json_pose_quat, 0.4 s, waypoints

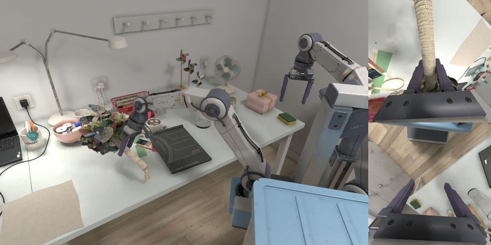R 577 57 320, 0 0 -100, 0 100 0, 80. L 299 742 119, -21 37 -90, -91 27 32, 29. Camera -403 326 786, 82 17 -55, 22 -98 1
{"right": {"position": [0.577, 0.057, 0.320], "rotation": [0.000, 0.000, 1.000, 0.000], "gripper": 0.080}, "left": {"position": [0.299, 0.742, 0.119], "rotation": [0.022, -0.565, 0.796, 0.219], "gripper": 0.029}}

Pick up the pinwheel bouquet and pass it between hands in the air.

{"left": {"position": [0.392, 0.645, 0.188], "rotation": [0.072, -0.427, 0.875, 0.218], "gripper": 0.000}}
